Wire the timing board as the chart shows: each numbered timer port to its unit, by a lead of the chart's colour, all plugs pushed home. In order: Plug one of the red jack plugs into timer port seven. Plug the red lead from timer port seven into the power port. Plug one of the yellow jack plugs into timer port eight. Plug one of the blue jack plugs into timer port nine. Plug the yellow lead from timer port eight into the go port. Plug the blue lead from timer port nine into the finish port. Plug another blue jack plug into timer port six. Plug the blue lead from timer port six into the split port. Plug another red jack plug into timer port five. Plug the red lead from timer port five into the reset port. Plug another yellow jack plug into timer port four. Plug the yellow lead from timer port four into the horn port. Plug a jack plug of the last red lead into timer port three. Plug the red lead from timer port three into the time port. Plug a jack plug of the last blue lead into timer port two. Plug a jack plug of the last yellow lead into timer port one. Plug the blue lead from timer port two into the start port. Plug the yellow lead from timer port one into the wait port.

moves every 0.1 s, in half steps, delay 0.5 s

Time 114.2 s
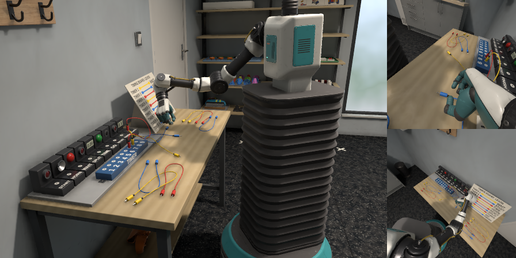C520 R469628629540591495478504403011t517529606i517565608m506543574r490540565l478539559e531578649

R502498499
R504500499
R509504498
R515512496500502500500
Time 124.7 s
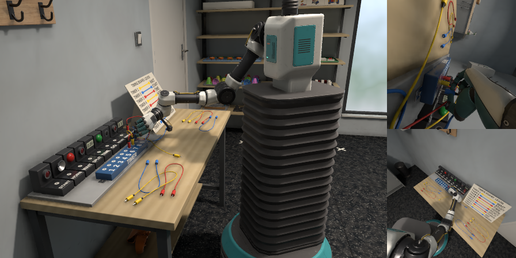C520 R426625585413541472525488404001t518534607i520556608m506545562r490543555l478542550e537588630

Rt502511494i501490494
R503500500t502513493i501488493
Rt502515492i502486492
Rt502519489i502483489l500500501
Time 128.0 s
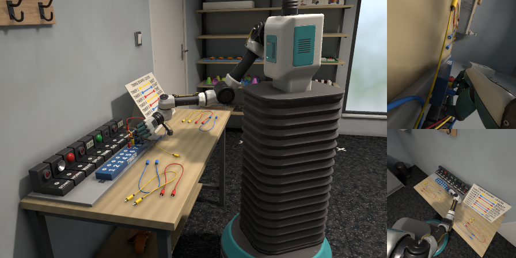C520 R427629586413540472525488404012t518528607i517566608m506544574r490540566l478539559e538588630

hold
R502496499
hold
hold
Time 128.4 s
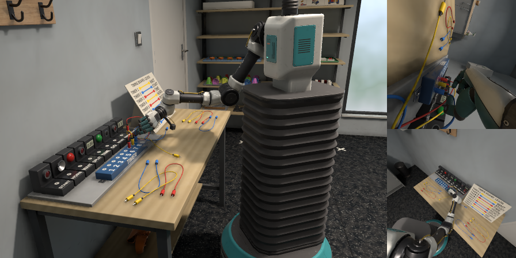C520 R430622587413540472526488404011t518528607i517566608m506544574r490540566l478539559e543591633

R506490501500502497500
R508486504499502496500
R516482511497504490500
R523482517497506482500t499499499
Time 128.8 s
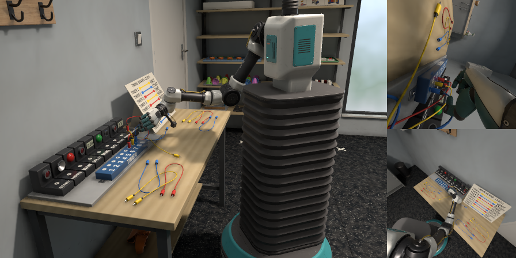C520 R431620587413540472526488404011t518529607i517566608m506544574r490540566l478539559e544591634

R529484525496506475500t499499500
R536488530494508469500
R538490534494510466500
R540494535494510466500
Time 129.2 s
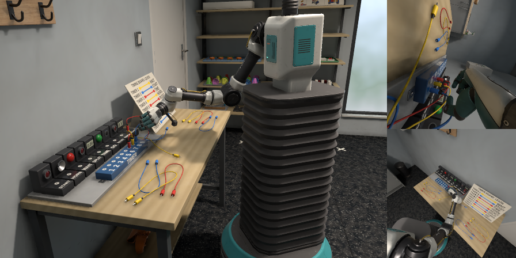C520 R433618588414543473523486404011t518529607i517566608m506544574r490540566l478539559e546592635

R538494534494510466500t501501500
R538492534494510466500
R538494534494510466500
R538494534493510468500
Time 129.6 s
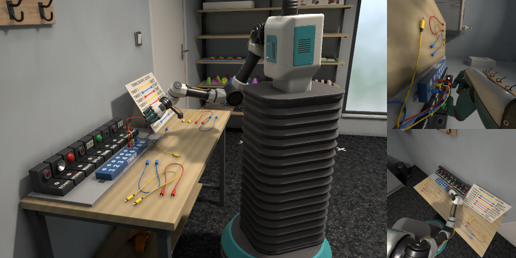C520 R439617594422558475515479403012t517528606i517566608m506544574r490540566l478539559e549593639

R538494534493510468500
R538494534494510466500
R537494535494508466500
R537494535494508466500
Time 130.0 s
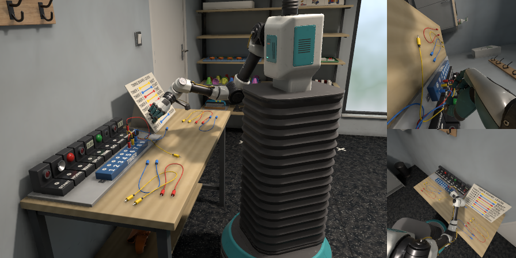C520 R449617603439576478500472404011t518528607i517566608m506544574r490540566l478539559e554591650

R537496535493510465500
R537496535493510465500
R537496535494510466500
R537496535494510466500
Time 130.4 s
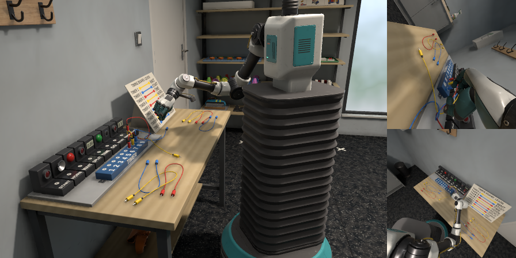C520 R457616610458588478486470406011t518529607i517566608m506544574r490540566l478539559e556588661

R534496532495508471500
R528496526495506476500
R521498517497506482500
R513498510497504487500
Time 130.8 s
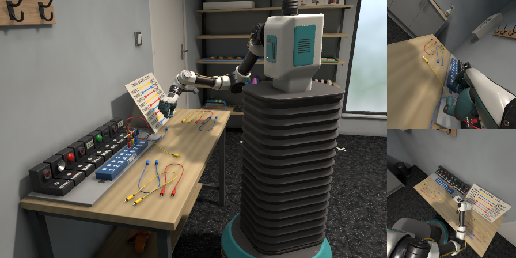C520 R465616617477594476473470408011t518529607i517566608m506544574r490540566l478539559e557583669

hold
R503496500
hold
hold
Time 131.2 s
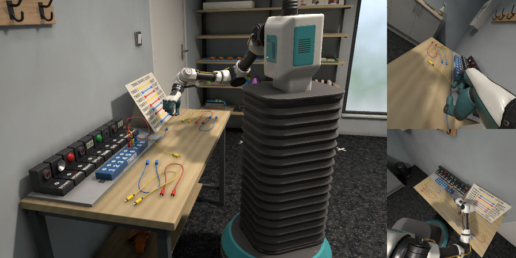C520 R472616624495596473462474412011t518529607i517566608m506544574r490540566l478539559e558576678

hold
hold
hold
R500498497
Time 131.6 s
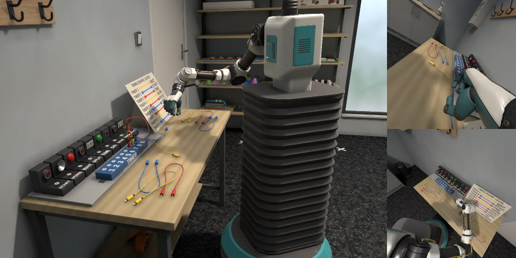C520 R474616625499596472460474412011t518529607i517566608m506544574r490540566l478539559e559574680

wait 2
R500498500
hold
B501503500
B506510500
B512521500
B518531501
B523541501
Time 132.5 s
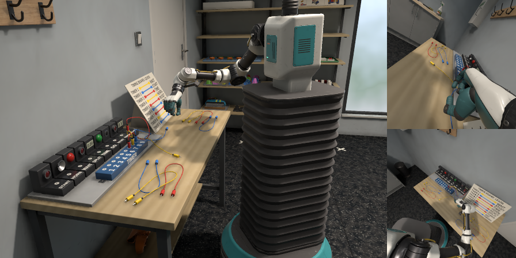C520 R473617625499596473460474412011t518529607i517566608m506544574r490540566l478539559e558574680

B527548501
R500498497 B531554501
B532556501
B532556501
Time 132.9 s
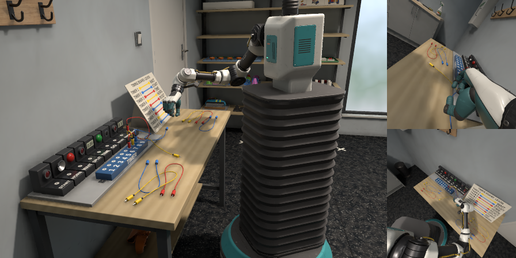C520 R472617619499596472460474412011t518529607i517566608m506544574r490540566l478539559e557574675

B530553501
B528549501
B524543501
B520534501
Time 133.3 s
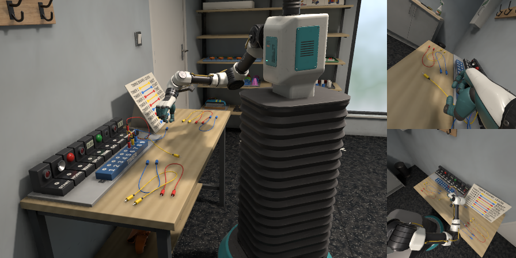C520 R465616590499596473460474412011t518529607i517566608m506544574r490540566l478539559e550574645

B514524500
B507513500
hold
hold
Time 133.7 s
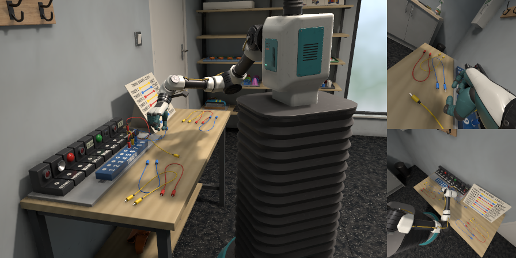C520 R459617566499596473460475412011t518529607i517566608m506544574r490540566l478539559e544574622

hold
hold
hold
hold
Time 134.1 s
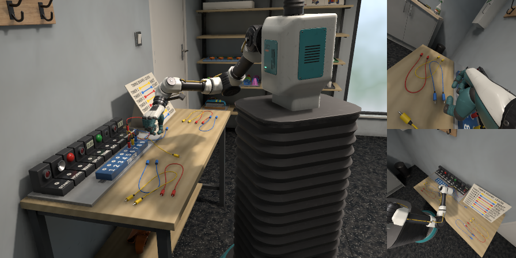C520 R457617558499596473460475412011t518529607i517566608m506544574r490540566l478539559e542574615

hold
hold
R507500502500502497500
R511504504501504492500
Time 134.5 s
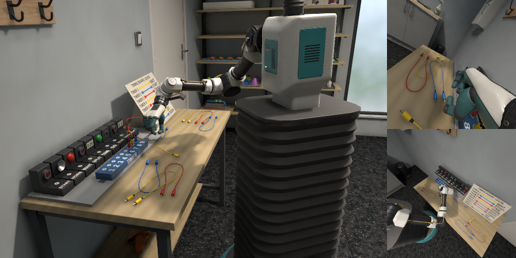C520 R457617559499596472460474412011t518529607i517566608m506544574r490540566l478539559e542574614

R517508509502506483500
R522514516503510478500
R529518521505512474500
R533522523504514469500
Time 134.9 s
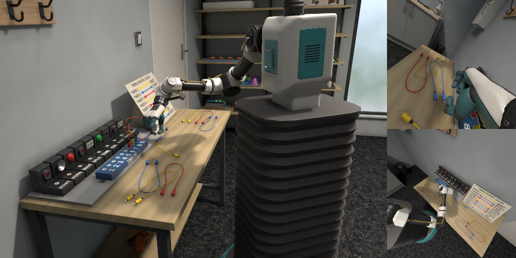C520 R457617559499596472460474412011t518529607i517566608m506544574r490540566l478539559e542574614

R534526522504514469500
R531528521504512472500
R525528516503508478500
R519530511502506483500
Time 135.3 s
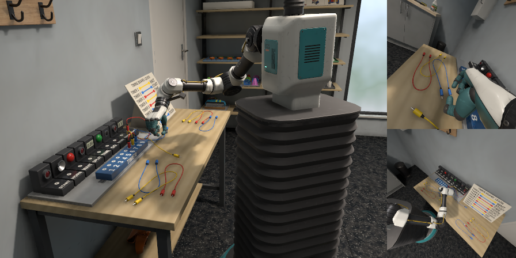C520 R462620563513596474450484415011t518529607i517566608m506544574r490540566l478539559e543573616

R509524505501504492500
R504516502500502497500
R502506499502500499500
hold
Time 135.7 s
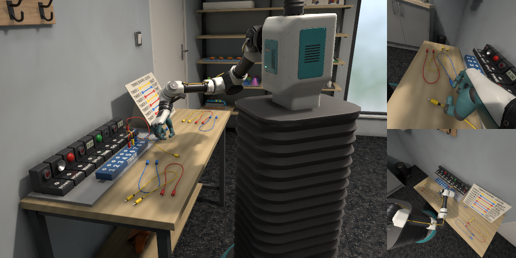C520 R469626567529592474441496419011t518529607i517566608m506544574r490540566l478539559e545573617

hold
hold
hold
R506506495
